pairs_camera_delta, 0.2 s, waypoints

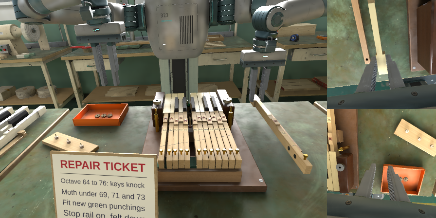R -164 -85 639, 7 89 45, -99 -1 17, 28. L 332 -41 741, 7 89 45, -100 3 9, 22. Camera 372, -7 -89 -45

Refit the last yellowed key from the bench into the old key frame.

R: position x=+0 y=+0 z=+0 rotation rx=+0.0 ry=+0.0 rz=-0.1 | L: position x=-6 y=-51 z=-26 rotation rx=-0.3 ry=+0.1 rz=+0.0 grip=-22
